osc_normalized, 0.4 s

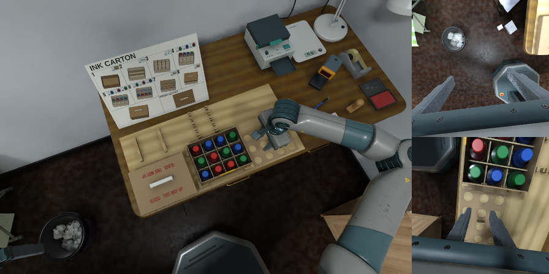R 498 -427 107, 0 0 -100, 99 -11 0, 44. L 498 392 299, 0 0 -100, 0 -100 0, 128. Base. Camera 358 -89 993, 28 -16 -95, -48 -88 1

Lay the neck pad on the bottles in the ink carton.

[0.014, -0.271, -0.309, 0.000, 0.000, 0.008, 0.31, -0.001, -0.002, 0.001, 0.000, 0.000, 0.000, -1.00, 0.000, 0.000, 0.000]
